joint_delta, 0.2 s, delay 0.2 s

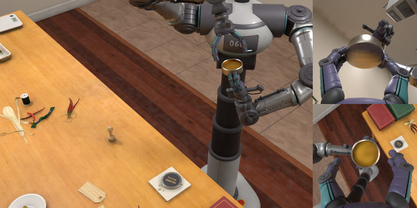R joints 140 37 82 118 109 70 -24, 297 -44 405, 48 29 -83, 34 -93 -13, 75, tips 0 -44 95, 8 42 97, -8 43 97. L joints 73 14 72 86 -112 93 103, 308 -33 359, -3 -35 94, -100 4 -1, 51, tips 0 31 96, 8 -31 97, -8 -31 97. Torso joints 483. Camera 1211 -114 994, -75 -12 -65, -13 99 -4

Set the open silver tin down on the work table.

R478488475518457468530488t500506501i500494500m500493500 L500500500500500500500485t500458479i500537487m500538487
